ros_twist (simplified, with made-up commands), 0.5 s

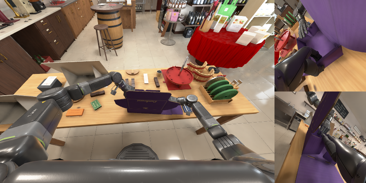R 430 -180 823, 5 57 -82, 24 79 56, 28, tips 50 105 76, 27 143 97, 4 153 102, -18 145 97, -40 120 88. L 471 64 861, 1 12 -99, 13 98 12, 6, tips 16 -36 123, 23 -57 124, 6 -56 124, -10 -41 59, -21 -41 54. Base. Head 0 52. Camera 68 -1 1464, 62 0 -79, 0 -100 0

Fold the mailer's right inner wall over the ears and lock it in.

right_twist: {linear: {x: -0.001, y: 0.001, z: 0.002}, angular: {x: 0.00, y: 0.00, z: 0.00}}
right_gripper: {position: 0.029}
right_thumb: {thumb_x: 0.010, thumb_y: -0.002, thumb_z: -0.002}
right_index: {index_x: 0.000, index_y: 0.000, index_z: 0.000}
right_middle: {middle_x: 0.000, middle_y: 0.000, middle_z: 0.000}
right_ring: {ring_x: 0.000, ring_y: 0.000, ring_z: 0.000}
right_little: {little_x: -0.001, little_y: 0.003, little_z: -0.003}
left_twist: {linear: {x: 0.000, y: 0.000, z: 0.000}, angular: {x: 0.00, y: 0.00, z: 0.00}}
left_gripper: {position: 0.005}
left_thumb: {thumb_x: 0.000, thumb_y: 0.009, thumb_z: 0.004}
left_index: {index_x: 0.002, index_y: -0.005, index_z: 0.002}
left_middle: {middle_x: 0.001, middle_y: -0.006, middle_z: 0.004}
left_ring: {ring_x: 0.000, ring_y: -0.001, ring_z: 0.002}
left_little: {little_x: 0.001, little_y: 0.001, little_z: -0.001}
cmd_vel: {linear: {x: 0.000, y: 0.000}, angular: {z: 0.000}}
head: {pan: 0.00, tilt: 0.00}
